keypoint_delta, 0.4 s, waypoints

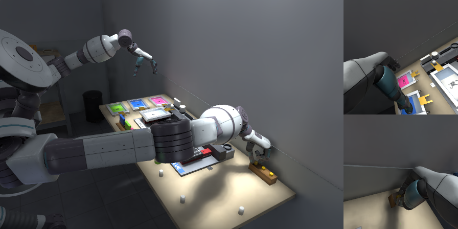R 425 698 899, 6 100 -1, 96 -6 -26, 3, tips 21 41 154, 24 74 155, 8 54 93. L -151 492 1498, 1 100 0, -86 1 -51, 119, tips 22 14 152, 30 -130 154, 6 -130 154. Base. Camera 1616, 2 46 89, 100 -4 0

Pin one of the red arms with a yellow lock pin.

R500497500506499497497499499t501508498i501490498m500500496 L501501500501499500501499500
